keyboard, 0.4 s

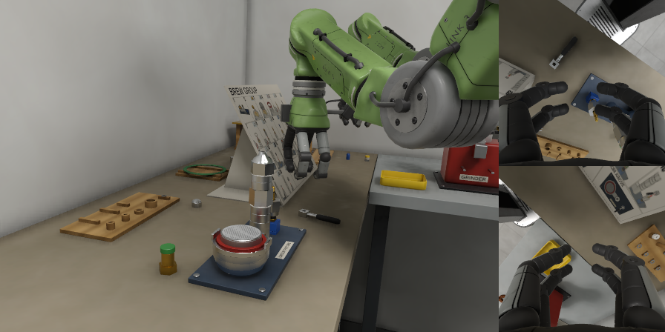R 318 117 1138, 0 100 0, -47 0 88, 31, tips 18 -23 146, 18 24 147, -18 24 147, -18 -24 147. L 108 181 715, 0 100 0, 15 0 -99, 38, tips 19 27 131, 18 -27 131, -18 -27 131, -18 27 130. Base. Camera 287, 1 22 97, 100 -3 0

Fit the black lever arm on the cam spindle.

L> d24 f16 w17 e16
